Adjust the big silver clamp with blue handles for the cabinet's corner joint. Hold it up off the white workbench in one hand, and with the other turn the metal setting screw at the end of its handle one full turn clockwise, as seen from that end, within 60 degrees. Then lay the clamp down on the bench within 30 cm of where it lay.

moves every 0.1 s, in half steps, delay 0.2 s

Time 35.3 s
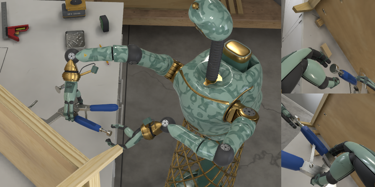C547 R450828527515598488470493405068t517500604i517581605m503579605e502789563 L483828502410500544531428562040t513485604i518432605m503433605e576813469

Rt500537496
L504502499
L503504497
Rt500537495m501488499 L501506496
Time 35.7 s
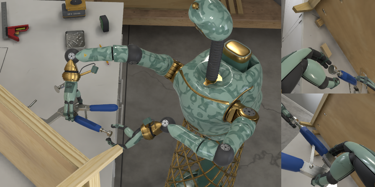C547 R450828527515598488470493405068t516499604i517580605m503579605e502789563 L483828502410500544530428562037t513485604i518435605m504436605e576813469

L501504496
hold
hold
Lt500498500i500502500m500503500
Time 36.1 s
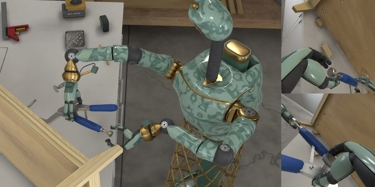C547 R450828527515598488470493405068t514499605i517580605m503580605e502789563 L483829501410500544531428562037t513485604i518436605m504436605e576813469

Lt500496500i500504500m500504500
Lm500504500
Lt500496500i500504500m500504500
Rt501536496 Lt500496500i500504500m500504500
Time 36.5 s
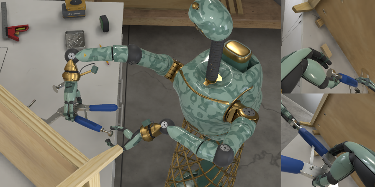C547 R450828527515598488470493405068t513500604i517580605m503580605e502789563 L483829501410500544530428562033t513484604i518437605m504438605e576813469

Li500504500m500504500
Lt500497500i500504500m500504500
Lt500496500i500504500m500504500
Li500504500m500504500
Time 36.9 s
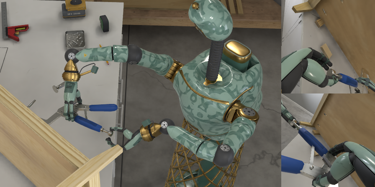C547 R450828527515598488470493405068t513500604i517580605m503580605e502789563 L483829501410500544530428562025t513480604i518442605m504443605e576813469

Lt500496500i500504500m500504500
Lt500501500i500504500m500504500
Li500504500m500499500
Li500504500
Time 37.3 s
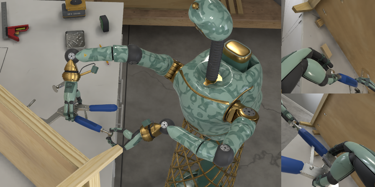C547 R450828527515598488470493405068t513500604i517580605m503580605e502789563 L483829501410500544530428562017t513477604i518447605m504447605e576813469

Li500504500
Li500504500
Li500504500
Li500505500
